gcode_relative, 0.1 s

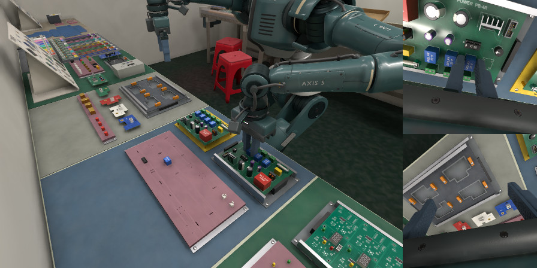R 485 -22 205, 0 0 -100, 0 100 0, 110. L 330 388 39, -5 1 -100, 34 -94 -2, 17. Base. Camera 572 768 454, -20 -75 -63, -96 29 -4

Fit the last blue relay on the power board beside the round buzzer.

T2 G91 G1 X0.2 Y-0.4 Z5.0 A0.0 B-0.1 C0.3 S29.4
